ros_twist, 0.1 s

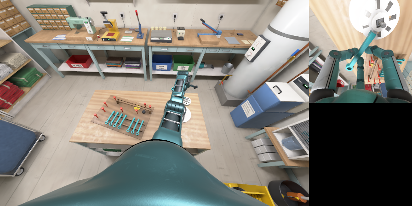R 675 -174 1036, 4 10 -99, -70 71 4, 21, tips 0 -14 151, 18 10 152, -18 11 152. Base. Head 3 55. Camera 102 3 1697, 58 3 -82, 5 -100 0

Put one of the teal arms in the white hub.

twist: {linear: {x: -0.002, y: 0.001, z: -0.031}, angular: {x: -0.02, y: 0.02, z: 0.00}}
gripper: {position: 0.006}
thumb: {thumb_x: 0.000, thumb_y: 0.000, thumb_z: 0.000}
index: {index_x: 0.000, index_y: 0.000, index_z: 0.000}
middle: {middle_x: 0.000, middle_y: 0.000, middle_z: 0.000}
cmd_vel: {linear: {x: 0.000, y: 0.000}, angular: {z: 0.00}}
head: {pan: 0.00, tilt: 0.00}
